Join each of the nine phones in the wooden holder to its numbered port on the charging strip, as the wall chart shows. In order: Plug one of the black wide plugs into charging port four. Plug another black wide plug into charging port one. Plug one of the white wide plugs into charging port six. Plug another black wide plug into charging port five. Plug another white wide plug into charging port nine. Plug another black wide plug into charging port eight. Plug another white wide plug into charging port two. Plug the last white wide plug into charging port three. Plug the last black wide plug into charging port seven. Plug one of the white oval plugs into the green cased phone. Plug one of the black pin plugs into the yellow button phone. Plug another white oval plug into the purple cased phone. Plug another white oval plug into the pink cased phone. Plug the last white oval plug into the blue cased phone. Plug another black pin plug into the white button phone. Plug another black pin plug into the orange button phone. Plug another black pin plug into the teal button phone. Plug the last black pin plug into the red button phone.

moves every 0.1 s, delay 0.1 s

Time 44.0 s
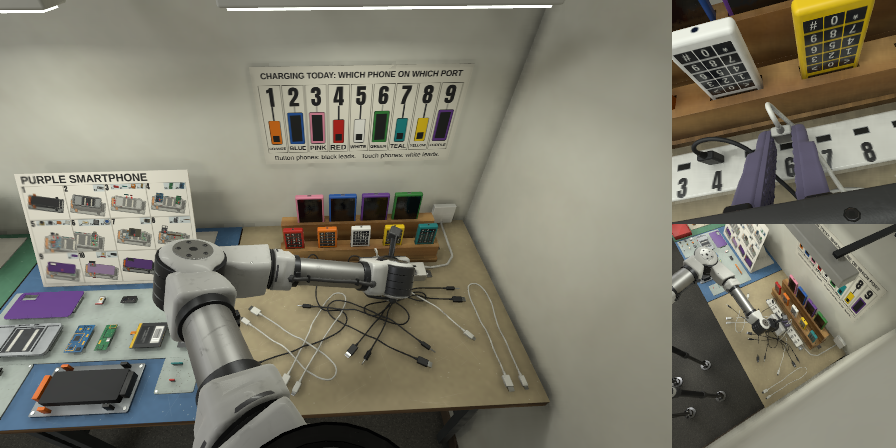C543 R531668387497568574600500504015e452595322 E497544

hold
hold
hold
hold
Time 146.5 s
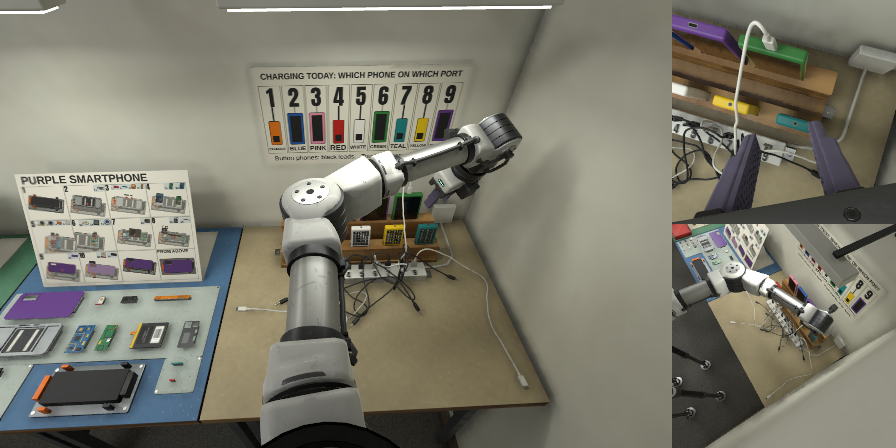C543 R567629399482595525579499561041e500582339 E497544

R529526473484471484505e517524499
R530538474486472483500e508534497
R530545476489475483500e502537496
R526548480492479486500e498537494
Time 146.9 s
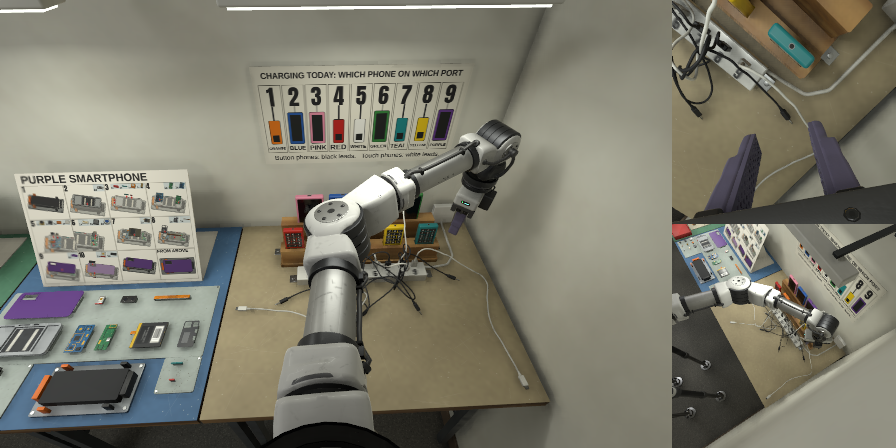C543 R578641389497600502552500585046e505590339 E497544

R519547485494483488497
R511545491497489492500
R503542496499494495500
R499536499500498498507
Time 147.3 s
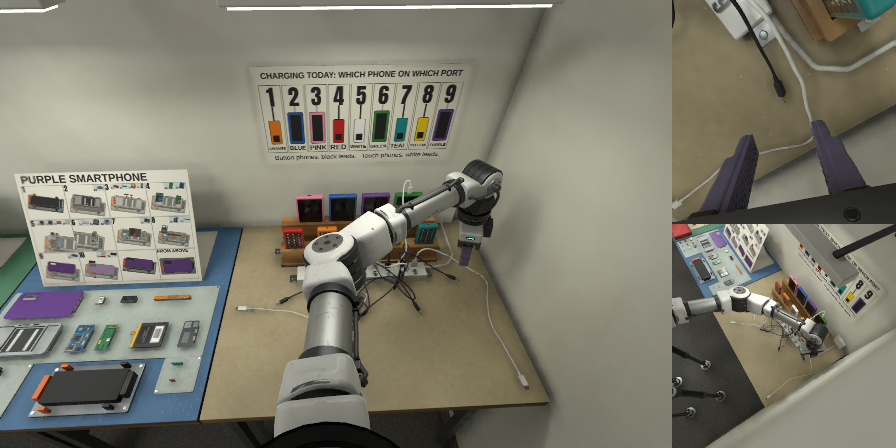C543 R586660383512599496532500595045e504606336 E497544

R497529501e498511496
R497520502
R497512501
R499506500
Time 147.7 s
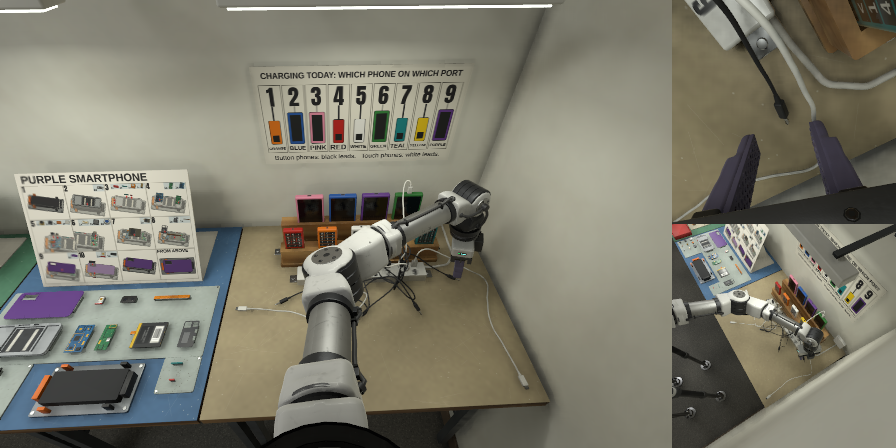C543 R584672384513599496531500595043e503612334 E497544

hold
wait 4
R500500500500500500477
R500501500
R499504500500499501500
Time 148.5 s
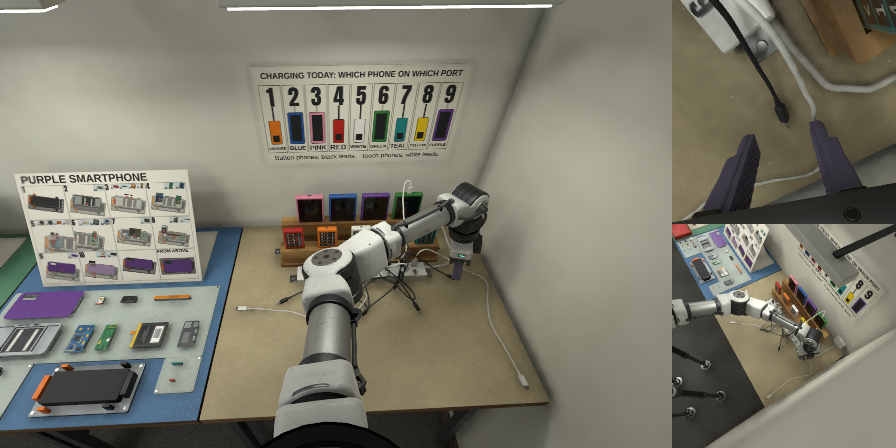C543 R584672384513599496532500595043e503612334 E497544

R499506500500498501500
R499506500501498501500
R499506501501498501500
R499506501
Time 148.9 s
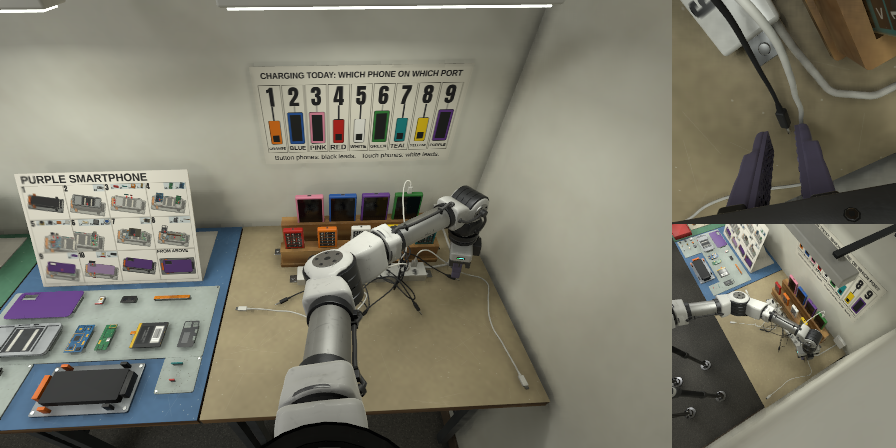C543 R584675384512599497529499596020e504613333 E497544

R499506500500499501500
R499506500500498502500
R499506500
R500506500500499501500
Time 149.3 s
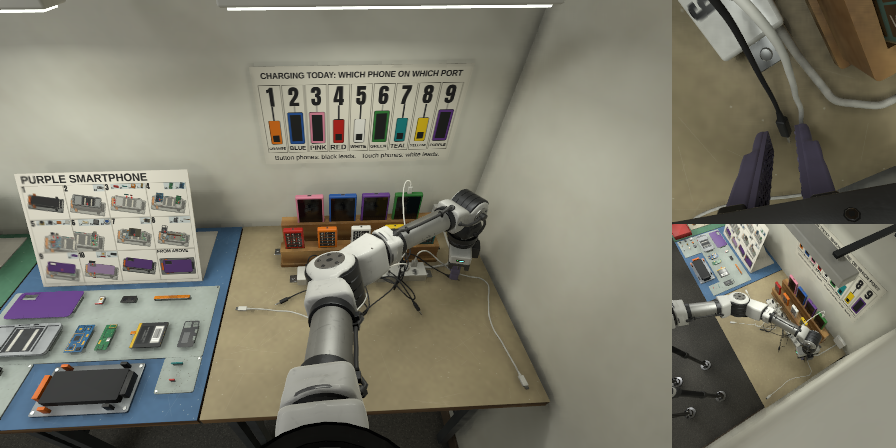C543 R584677384510599497527500596020e505614333 E497544

R499506500500499501500
R499506500
R498505500
R498505501
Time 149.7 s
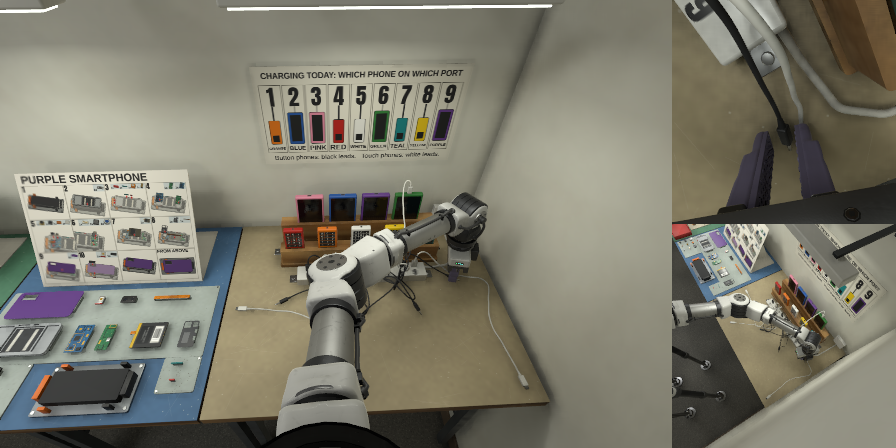C543 R583679384509600497526500597020e505615333 E497544

R498505501
R499505500
R499503500
hold
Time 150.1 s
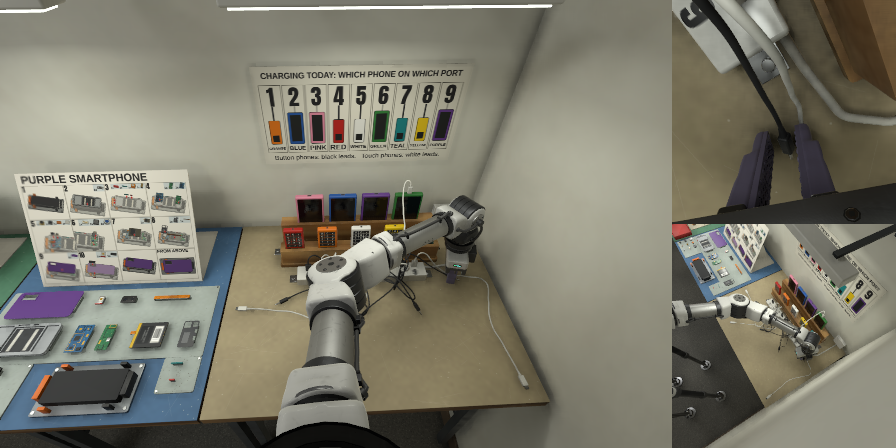C543 R583681384509600497526500597020e505616332 E497544

hold
hold
R500500500500500500480
hold
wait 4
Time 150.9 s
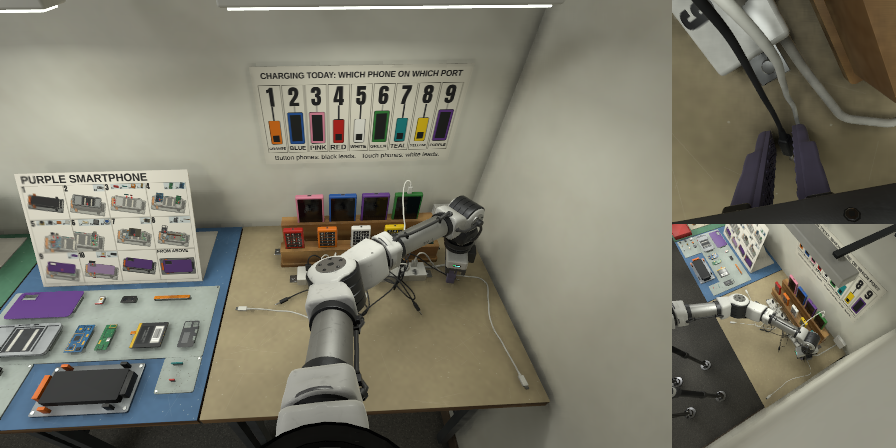C543 R582681384509600497526500597008e505616332 E497544

hold
hold
hold
hold
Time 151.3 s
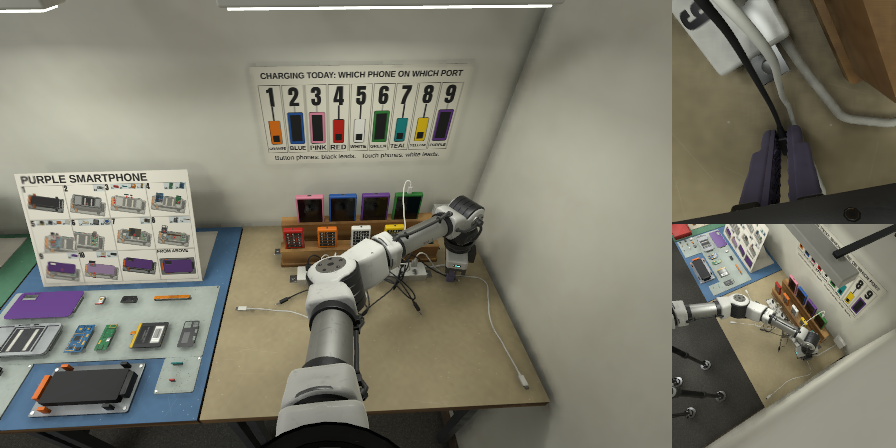C543 R582681384509600497526500597008e505616332 E497544

R500496500
R500491500
R499483500500501501500e497490504
R497475501501503503500e498485506
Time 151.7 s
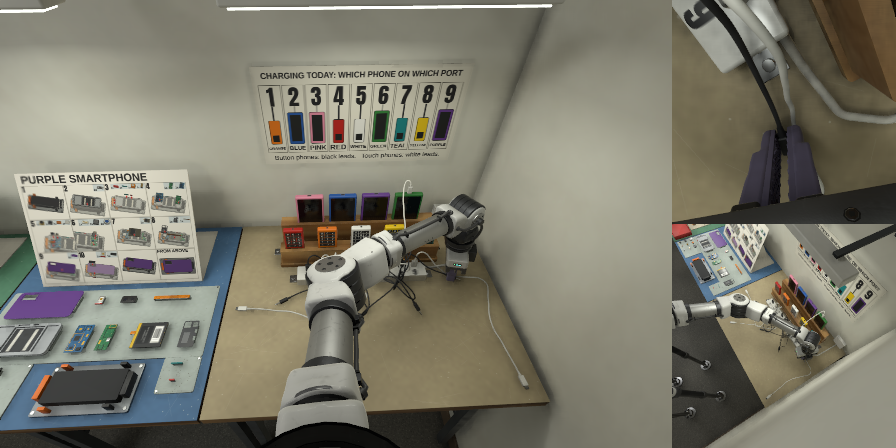C543 R582679384509600497526500597008e504614333 E497544

R492464502502506506500e498478508
R488455503503510510500e499471509
R482448505506515514500e500464511
R479446506508518518500e500462509
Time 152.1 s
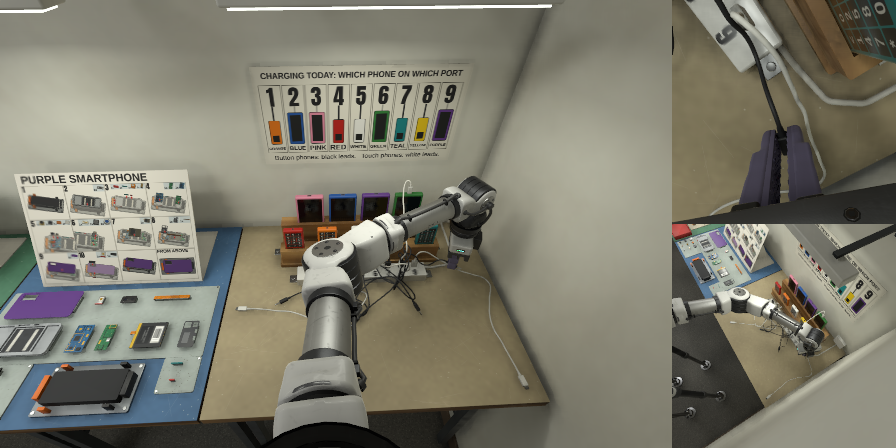C543 R579665385501600500534500594008e503606336 E497544

R476450508511520520500e497462507
R475456509513522520500e495464506
R473465512515524520500e486469503
R473472513518525520500e480473501
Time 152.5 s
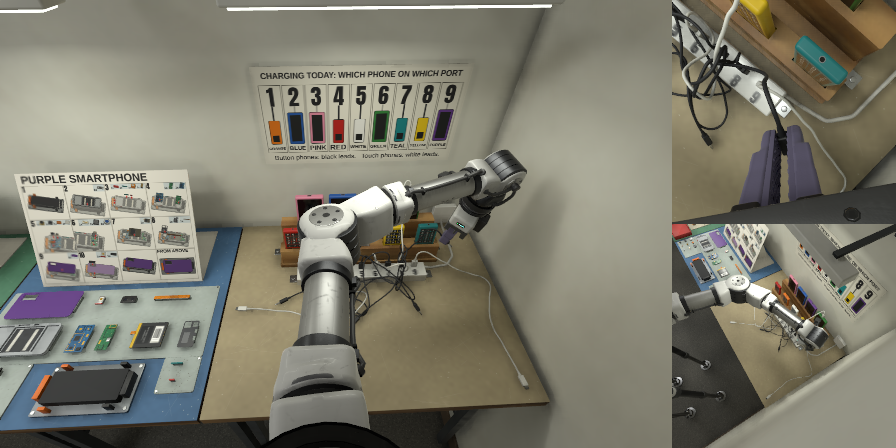C543 R569644388477595519560499580008e501591339 E497544

R473479513521525519500e474476499
R474483513522526516500e468477497
R474489514524526514500e462478494
R473494515525525512500
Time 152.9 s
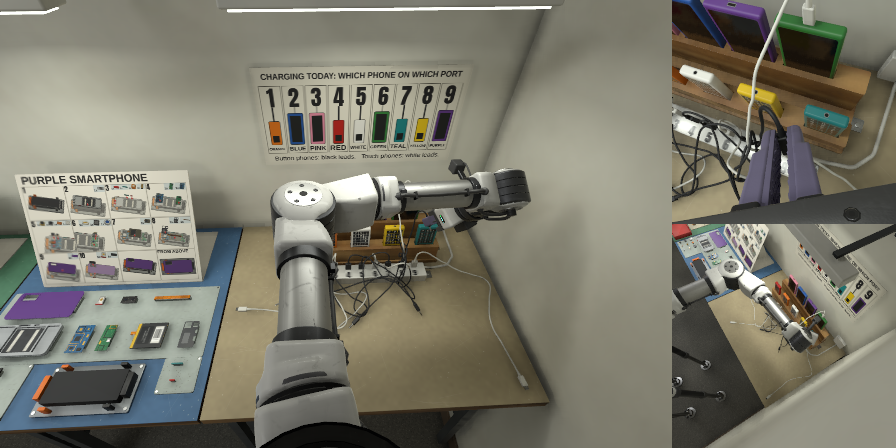C543 R557635394468573560588499547008e486578338 E497544

R474500514524524509500
R476504513522522506500
R481509512517517503500e470499489
R487513511512512502500
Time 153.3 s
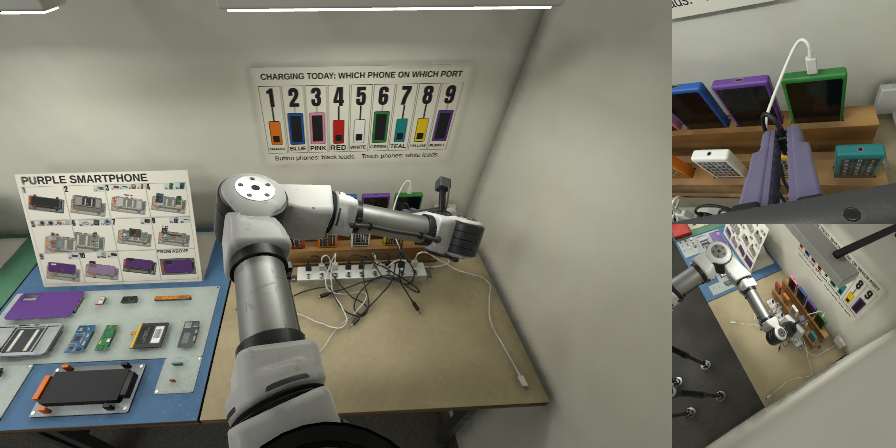C543 R547635399484548586598500518008e473576334 E497544

R494514509507507501500
R497513506
R499509503
R500506501
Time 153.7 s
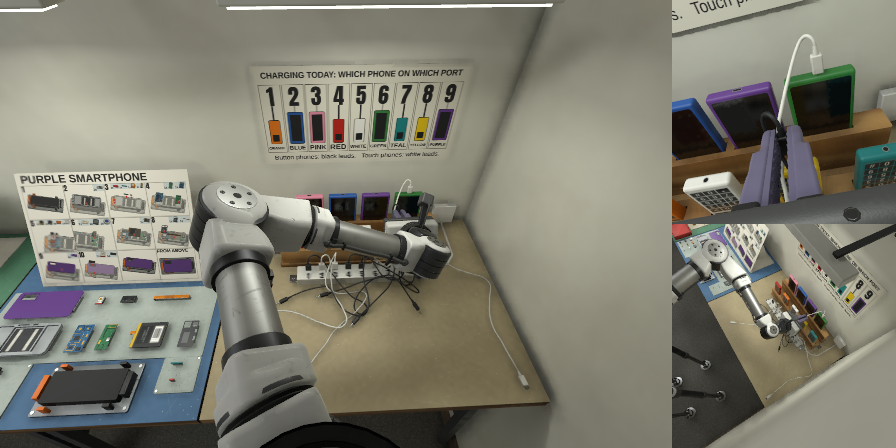C543 R544640403494537593600500507008e468578332 E497544

R501503501500500500500
hold
R500500500
hold
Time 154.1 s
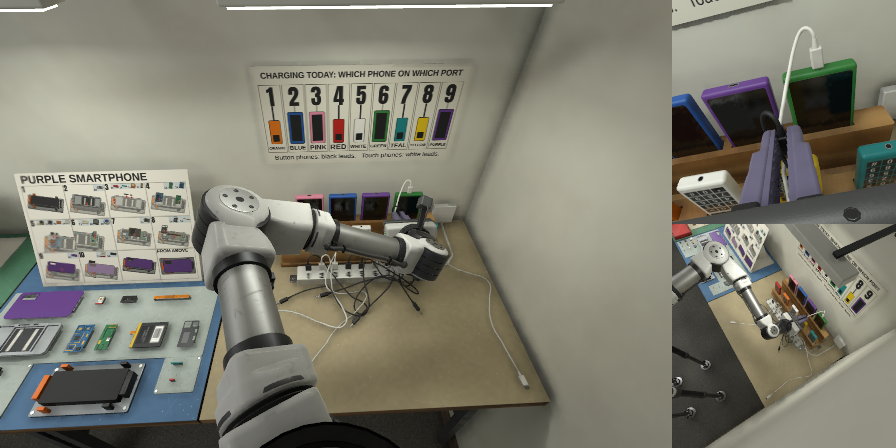C543 R544641404494537593600500506008e468579332 E497544

hold
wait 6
R500498498
R500496495
R499495494e498495499
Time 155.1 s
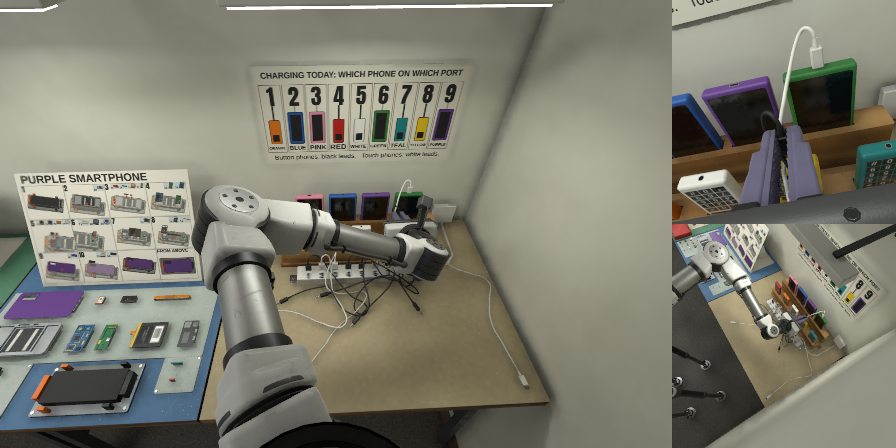C543 R544641403494537593600500506008e468579332 E497544

R498497495e498495499
R497499499e498497499
R497501501e498500499
Re499499500
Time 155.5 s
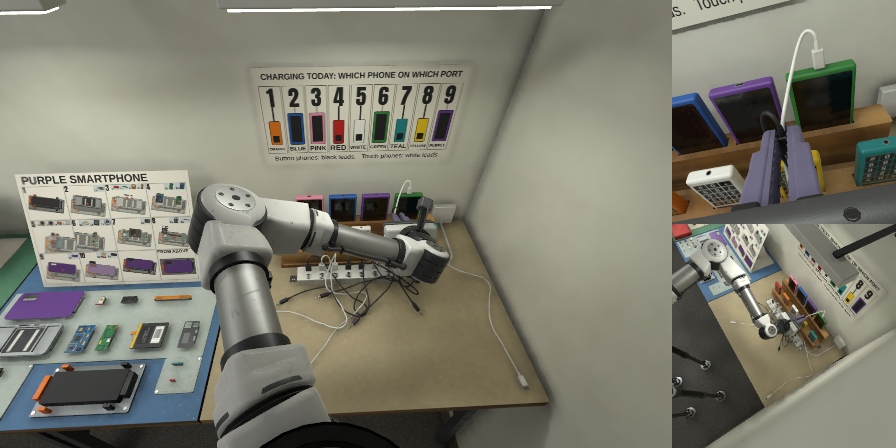C543 R543640401494537593600500506008e467578332 E497544

hold
hold
hold
R496502502
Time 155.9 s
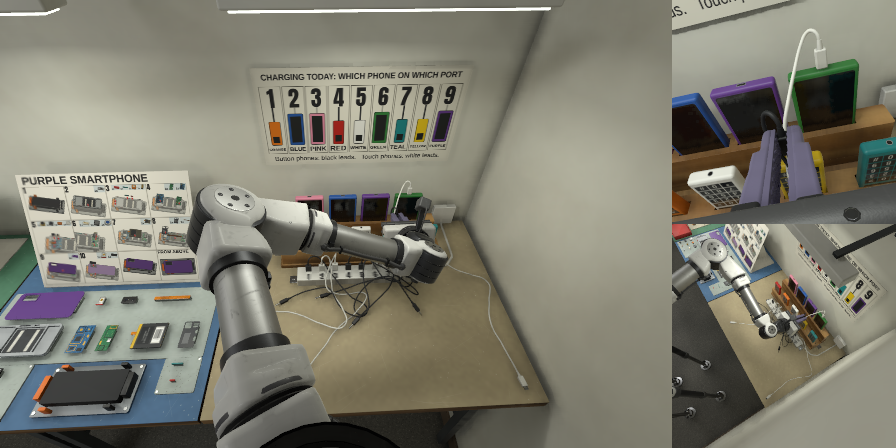C543 R542641402494537593600500506008e467578332 E497544

R493504504
R494507505
R497507505
R501505504
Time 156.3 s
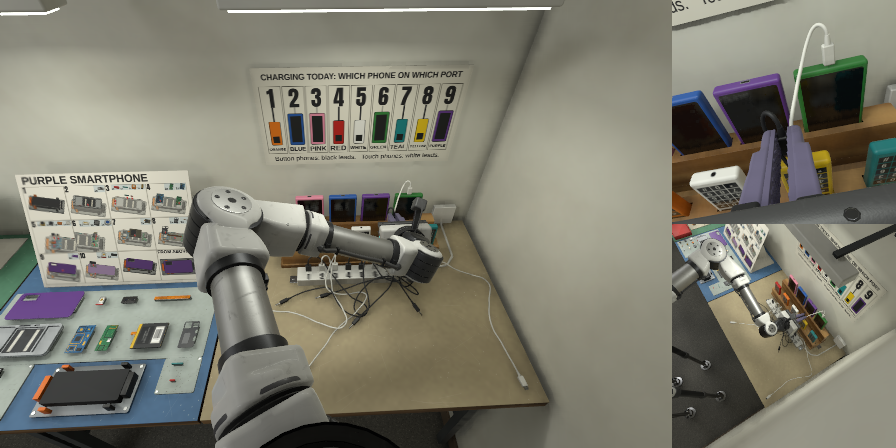C543 R540643403494537593600500507008e466579331 E497544

R504503502
R507502501
R509501501
R510500500e508501504
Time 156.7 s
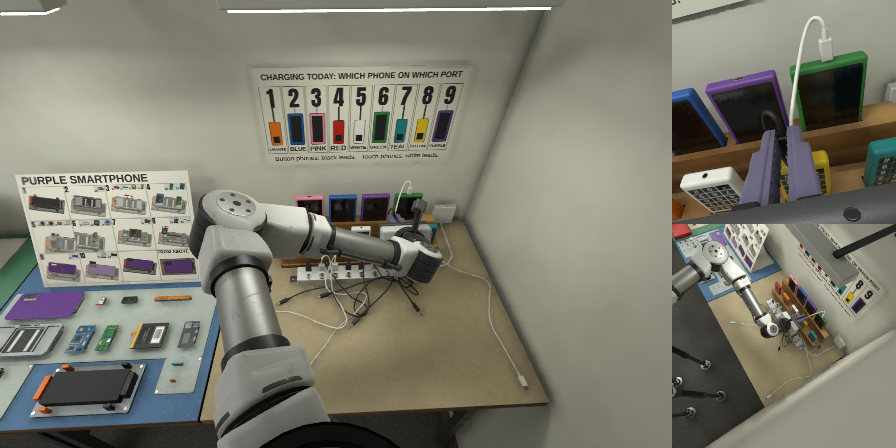C543 R542644404494537593600500507008e468581332 E497544

R510500500e509499504
R510499501
R509499501
R505500500
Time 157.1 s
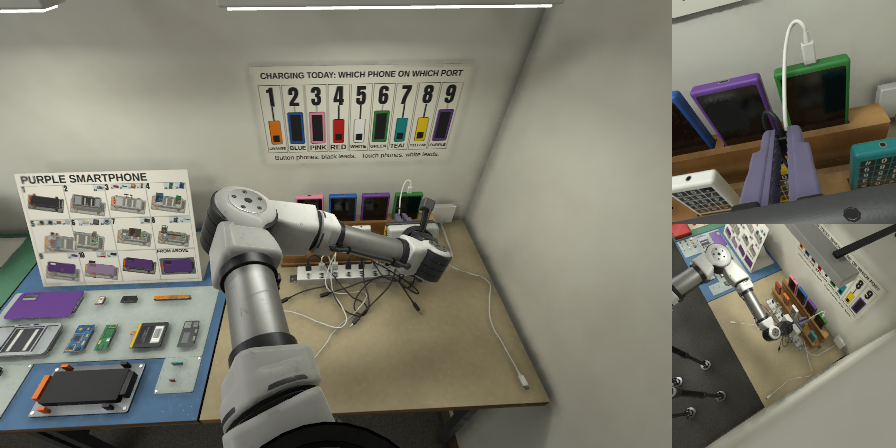C543 R546643404494537593600500506008e471580333 E497544

R500500500
R495498500
R492498500
R490498500
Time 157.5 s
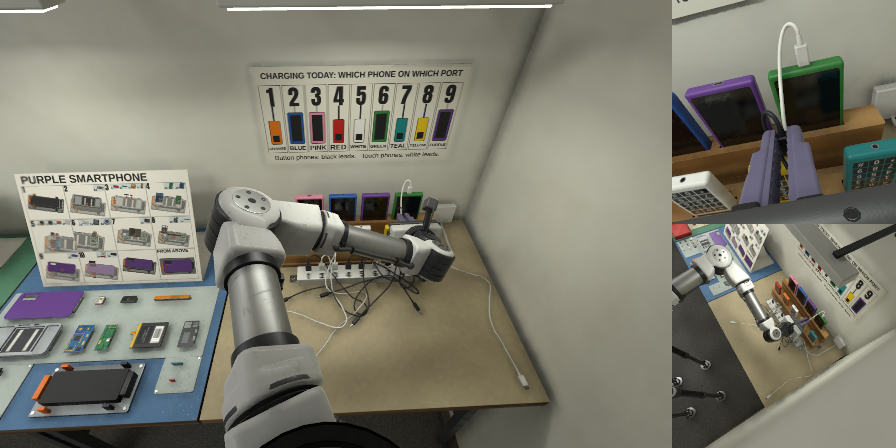C543 R546643404494537593600500507008e470580333 E497544

R492499500
R495499500
hold
hold
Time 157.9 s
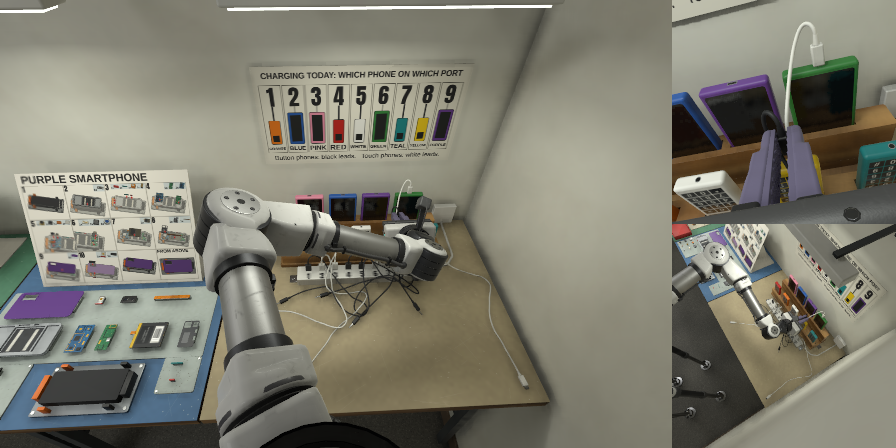C543 R543642404494537593600500507008e468580332 E497544

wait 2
R500501501
R500502501
R500503500e503498501
R500504500
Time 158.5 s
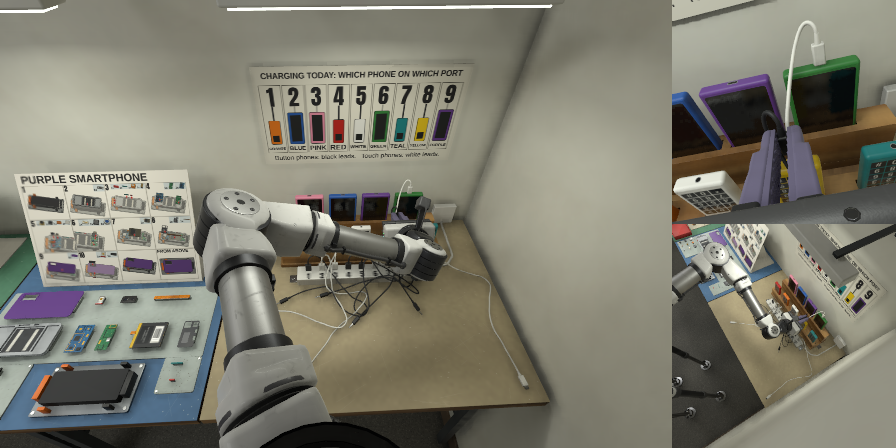C543 R543643404494537593600500507008e468580332 E497544

R500504500
R500505500
R500505500
R500506500
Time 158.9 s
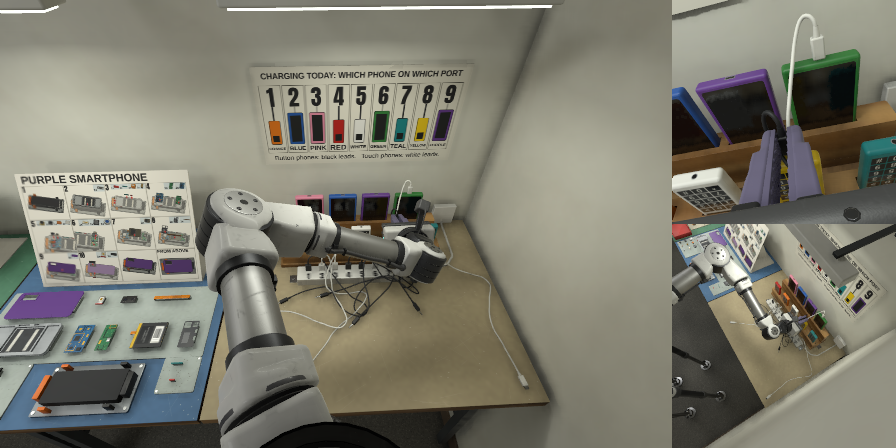C543 R543645405494537593600500507008e469581333 E497544

R500507500
R500508500
R500508500
R500509500
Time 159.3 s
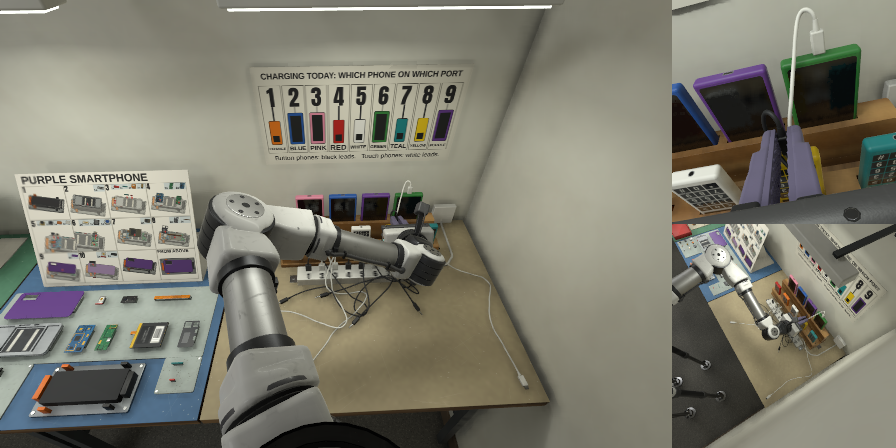C543 R543646405494536593600500507008e469582333 E497544

R500510500
R500511500
hold
R500501501500500500500
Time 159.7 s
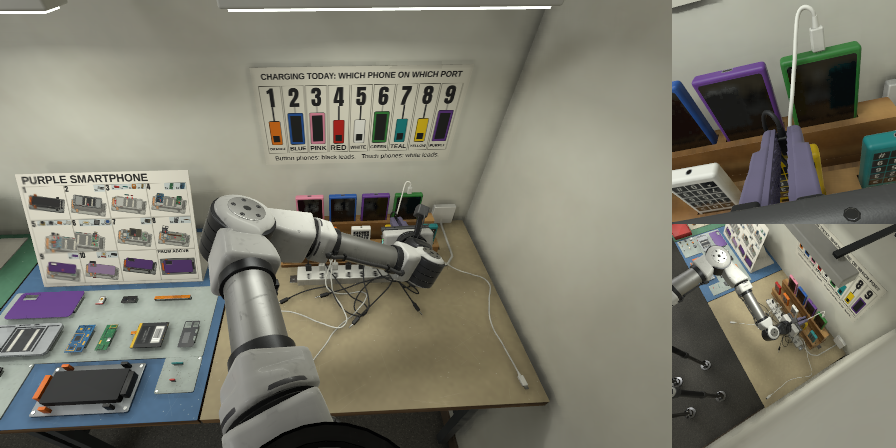C543 R543647405494535593600500507008e469583333 E497544

R500501500498500500500
R500501501498500500500
hold
hold
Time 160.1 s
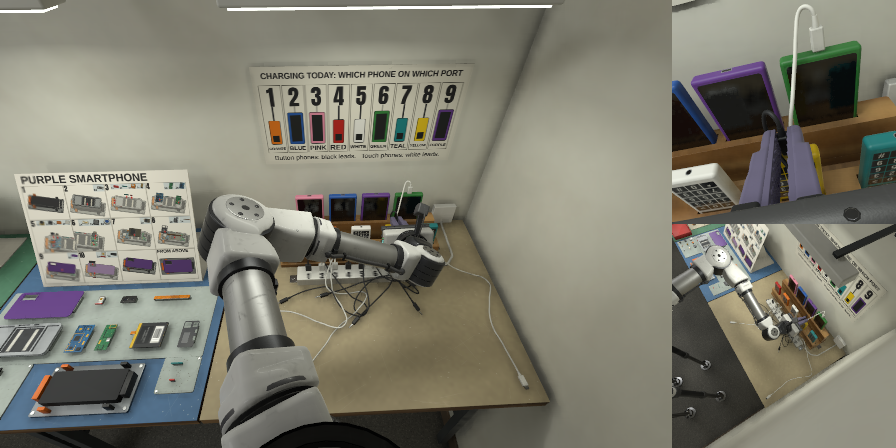C543 R543647405494536593600500507008e469583333 E497544

hold
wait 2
R500503499499500500500
R500505499
R500508499
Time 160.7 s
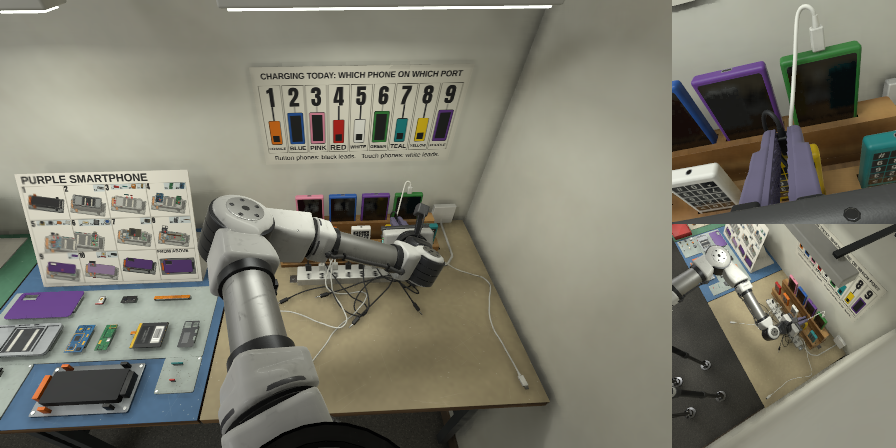C543 R543647405494536593600500507008e469583333 E497544

R500510500
R500513500
hold
R500502501499500500500
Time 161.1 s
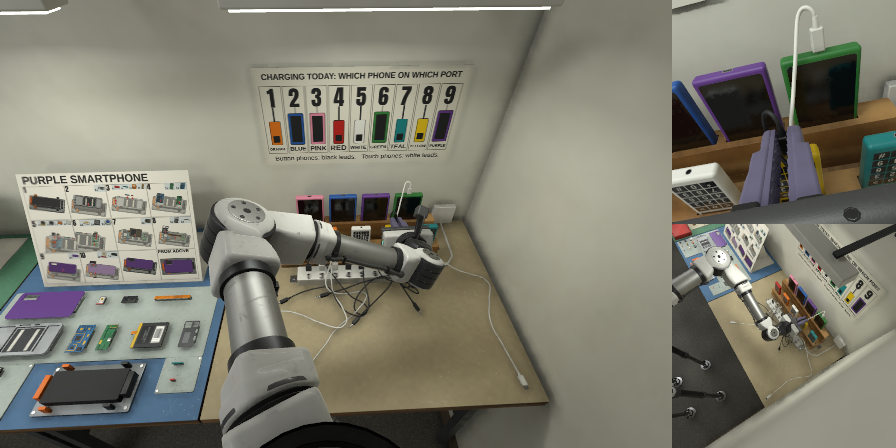C543 R543647405494534594600500507008e469585333 E497544

R500502501497500500500
R500502501
hold
hold
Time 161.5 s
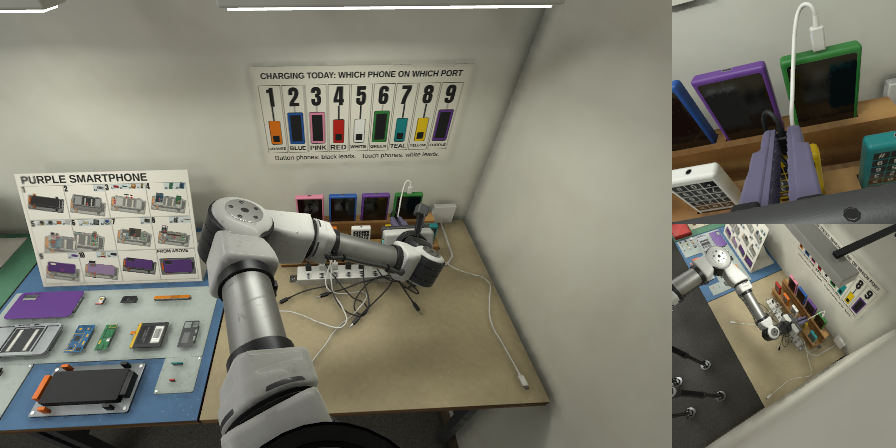C543 R543647405494536593600500507008e469584332 E497544

hold
R500501499499500500500
R500500499499500500515
R500500499499500500505
R500500500
hold
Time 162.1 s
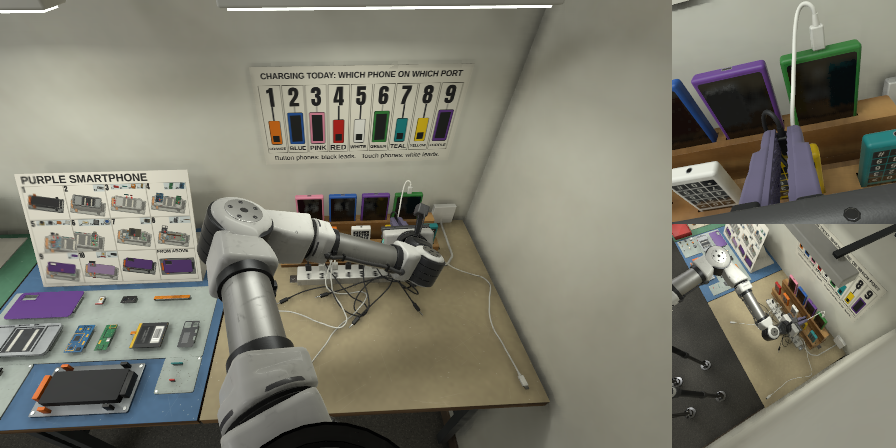C543 R543647404494537593600500507008e468584332 E497544

hold
hold
hold
hold
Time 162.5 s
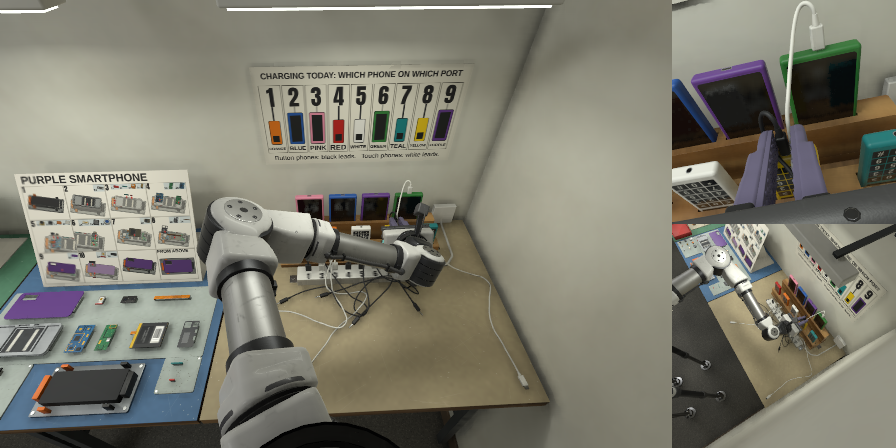C543 R543647404494537593600500507013e468584332 E497544

R500500500
R500499500
R500497500500500500487
hold
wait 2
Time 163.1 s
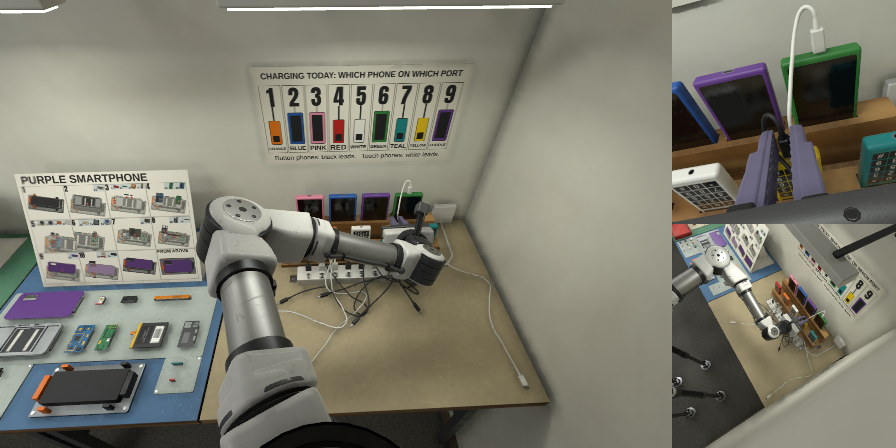C543 R543646404494537593600500507009e468584332 E497544

hold
hold
R500501500
R500502500
R500504500
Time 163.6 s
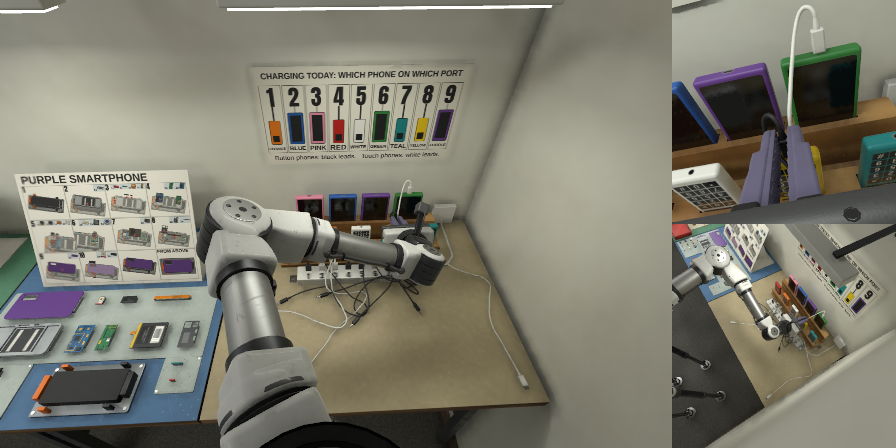C543 R543646404494537593600500507008e468584332 E497544

R500506500
R500508500
R500509500
R500509500
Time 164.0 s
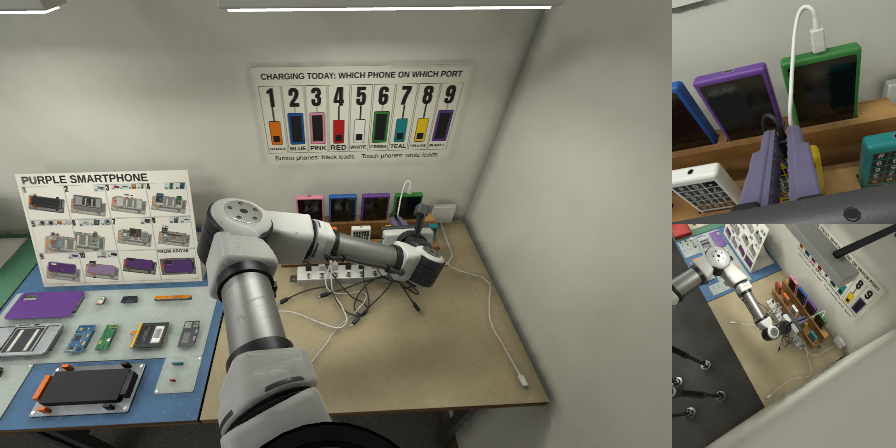C543 R543646405494536593600500507008e468585332 E497544

hold
hold
R500502501500500500500
hold
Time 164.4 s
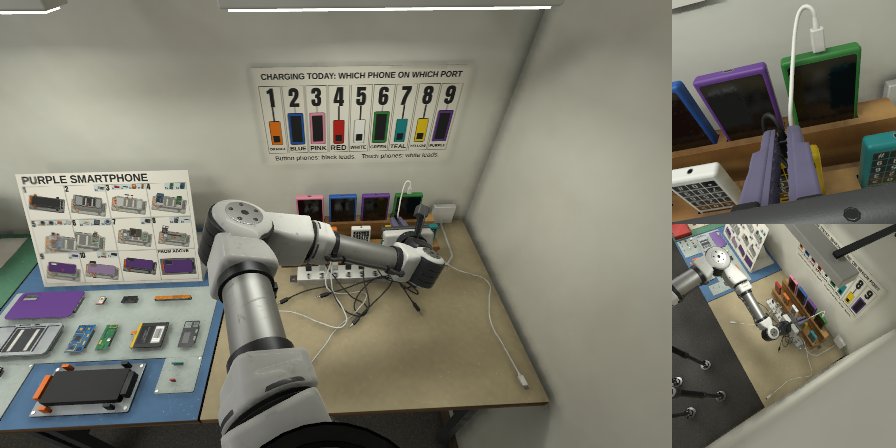C543 R543647405494535593600500507008e469585333 E497544

hold
hold
hold
R500500500
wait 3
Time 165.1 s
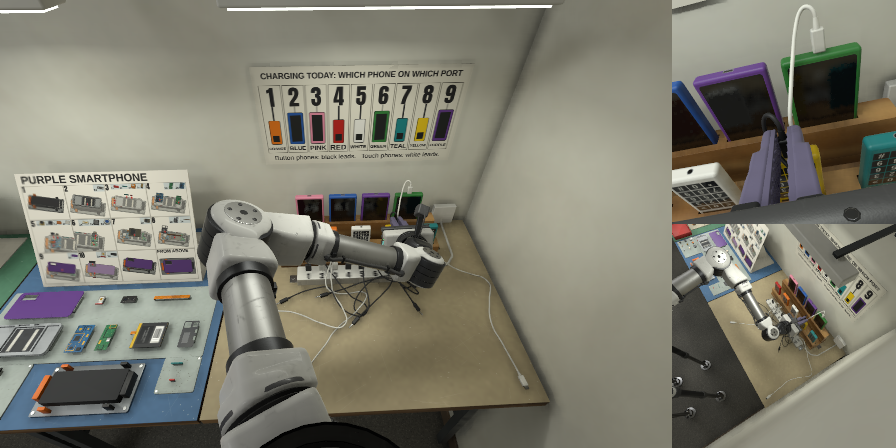C543 R543646405494535593600500507008e468585332 E497544

R500501500500500500515
R500504500499500500511
R500508500
R500509499498501500500
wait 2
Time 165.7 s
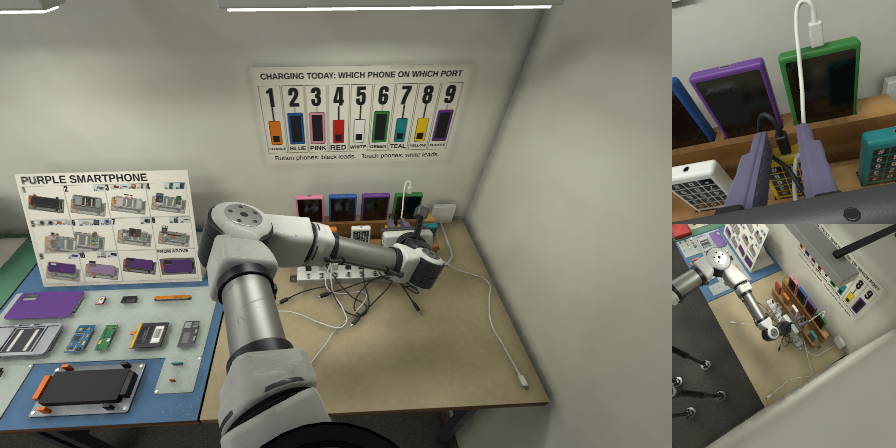C543 R543648405494536593600500506022e468586332 E497544

hold
hold
R500503500
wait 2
R500502500
R500501500
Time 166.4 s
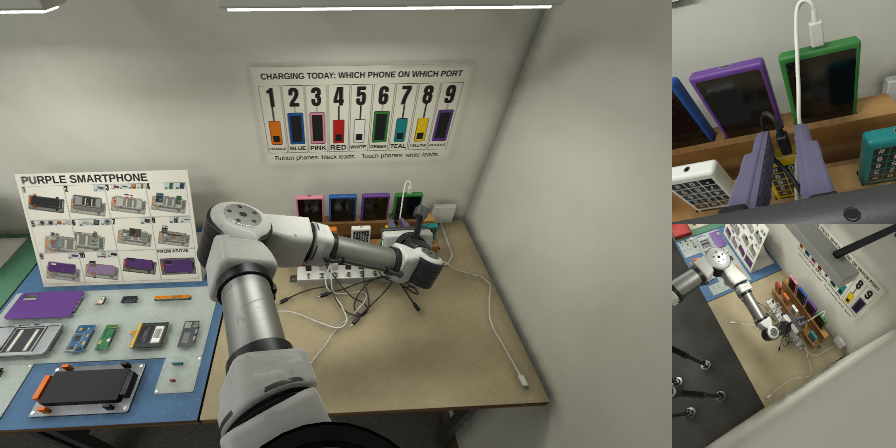C543 R543648405494536593600500506019e468586332 E497544

R500500496
R501498492499500500505
R502496484498499500500e499495500
R505493476495499500511e498490500
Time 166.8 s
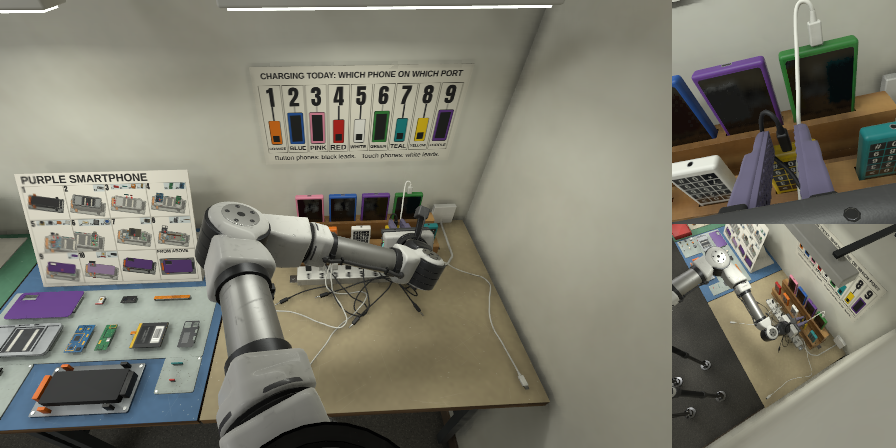C543 R544647401494537593600500506019e467585332 E497544

R511492468488499499500e500489500
R516494461480498498512e503490501
R521497456472496498500e509492504
R526500454465496497505e513495506
